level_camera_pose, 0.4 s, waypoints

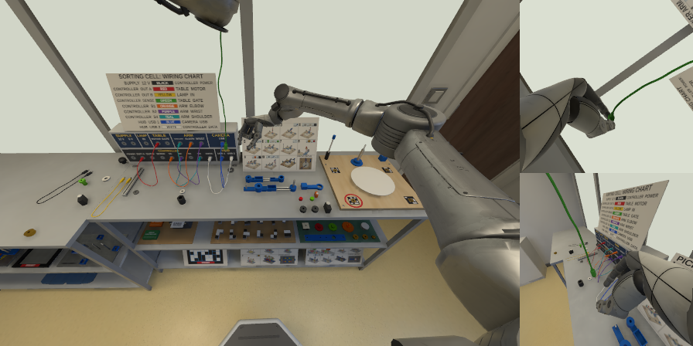R -60 400 578, -44 76 -48, -74 0 67, 17, tips 15 27 134, 17 74 135, 7 47 80, -11 43 71. L -114 -54 572, -74 2 67, -67 0 -74, 0, tips 17 -40 135, 17 -61 136, 7 -49 67, -11 -47 60. Base. Camera 1500, 0 70 72, 100 0 0
R485600394456576452426500567017t500500500i500500500m500500500r500500500 L471486393426502567433500426000t500500500i500500500m500500500r500500500 B500500500

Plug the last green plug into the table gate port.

R485600394456576452426499567017 Lt502483494i503518493
